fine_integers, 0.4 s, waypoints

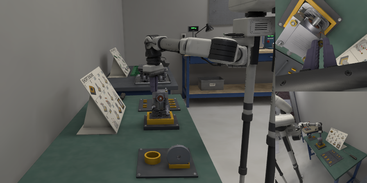R 646 47 1009, 1 0 -100, 60 80 0, 9. Base. Camera 666 1247 1290, 5 -97 -23, -100 -4 -4
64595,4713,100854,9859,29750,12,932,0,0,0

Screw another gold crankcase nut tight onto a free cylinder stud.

64597,4725,100747,21854,22435,72,681,-4,-13,0
